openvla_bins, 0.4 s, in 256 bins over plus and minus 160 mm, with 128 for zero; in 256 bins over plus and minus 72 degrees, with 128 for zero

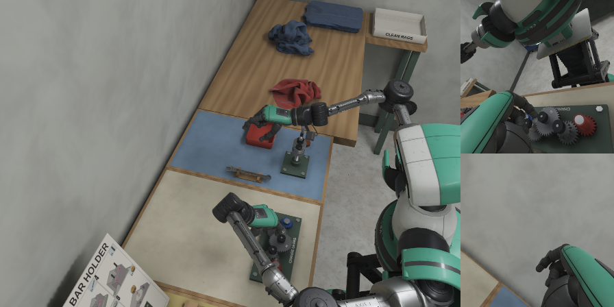R 80 -71 1387, -64 50 58, -76 -52 -39, 39, tips 15 9 124, 16 84 126, 6 43 74, -10 40 66, -22 40 60. L 103 246 1217, 4 66 75, -93 29 -21, 39, tips 17 -10 125, 15 -85 125, 7 -42 71, -10 -41 62, -22 -39 56. Base. Camera 1142, 4 -72 -70

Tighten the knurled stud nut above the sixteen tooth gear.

128 128 128 128 128 128 105 128 128 128 128 128 128 128 128 128 128 128 128 128 128 128 101 121 122 139 97 79 124 128 128 128 128 128 128 128 128 129 128 128 130 128 128 129 128 128 128
